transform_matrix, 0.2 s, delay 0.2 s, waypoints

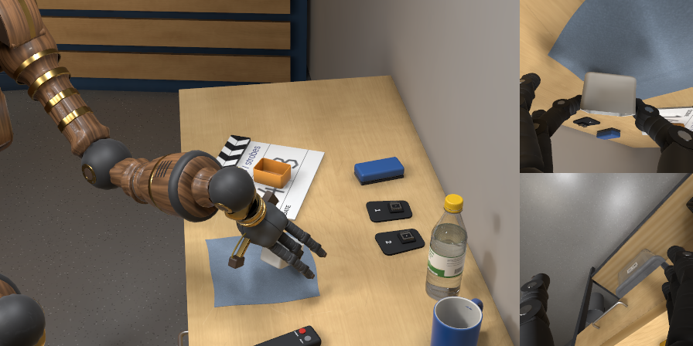R 699 -237 94, 0 0 -100, 0 100 0, 126, tips 0 -75 145, 23 74 147, 0 74 147, -23 74 147. L 685 327 74, 3 51 -86, -100 -2 -4, 45, tips 0 33 145, 23 -78 145, 0 -30 146, -23 -77 145. Camera 1464 -640 1122, -53 62 -58, 77 64 -2
right matrix: -1.000 -0.001 -0.001 0.699 -0.001 1.000 -0.001 -0.237 0.001 -0.001 -1.000 0.094; gripper: 0.126; thumb: 0.000 -0.075 0.145; index: 0.023 0.074 0.147; middle: 0.000 0.074 0.147; ring: -0.023 0.074 0.147
left matrix: 0.034 -0.999 0.026 0.685 -0.860 -0.016 0.510 0.327 -0.509 -0.040 -0.860 0.074; gripper: 0.045; thumb: 0.000 0.033 0.145; index: 0.023 -0.078 0.145; middle: 0.000 -0.030 0.146; ring: -0.023 -0.077 0.145

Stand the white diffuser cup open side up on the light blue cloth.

right matrix: -1.000 0.000 0.000 0.699 0.000 1.000 -0.001 -0.237 0.000 -0.001 -1.000 0.095
left matrix: 0.003 -1.000 0.000 0.649 -0.679 -0.002 0.734 0.320 -0.734 -0.003 -0.679 0.047; gripper: 0.031; thumb: 0.000 0.026 0.144; middle: 0.000 -0.019 0.144; ring: -0.023 -0.078 0.145
